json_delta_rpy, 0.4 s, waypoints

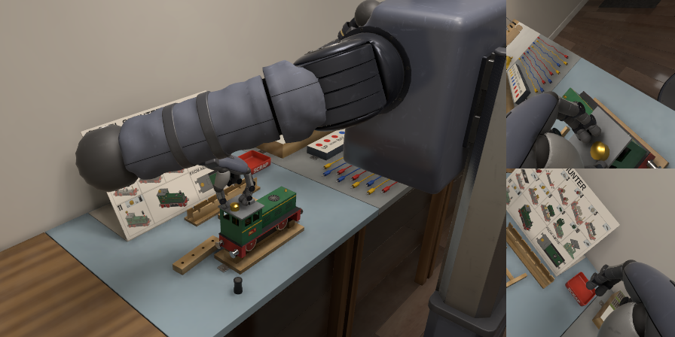R 439 -300 333, 0 0 -100, 94 34 0, 78, tips 15 0 124, 24 93 126, 7 93 126, -10 40 66, -21 39 59. L 402 80 171, -1 -2 -100, 33 94 -2, 29, tips 15 -25 124, 24 -69 126, 6 -69 125, -10 -41 66, -21 -39 59. Base. Camera -257 766 774, 58 -66 -48, -75 -66 0

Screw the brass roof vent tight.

{"right": {"position": {"x": 0.1, "y": -0.4, "z": -0.6}, "thumb": {"thumb_x": 0.1, "thumb_y": -0.6, "thumb_z": 0.0}, "index": {"index_x": 0.0, "index_y": -0.3, "index_z": 0.0}, "middle": {"middle_x": 0.1, "middle_y": 0.0, "middle_z": 0.0}, "ring": {"ring_x": -0.1, "ring_y": 0.0, "ring_z": -0.8}, "little": {"little_x": 0.2, "little_y": 0.1, "little_z": -0.3}}, "left": {"position": {"x": -0.6, "y": -0.4, "z": -4.3}, "rotation": {"roll": 0.6, "pitch": -0.4, "yaw": 24.4}, "grip": 0.18, "thumb": {"thumb_x": 0.1, "thumb_y": -5.7, "thumb_z": 0.0}, "index": {"index_x": -0.4, "index_y": 8.3, "index_z": 0.1}, "middle": {"middle_x": 0.0, "middle_y": 7.3, "middle_z": 0.1}, "ring": {"ring_x": 0.0, "ring_y": 1.0, "ring_z": 0.2}, "little": {"little_x": 0.3, "little_y": -0.1, "little_z": 0.3}}}
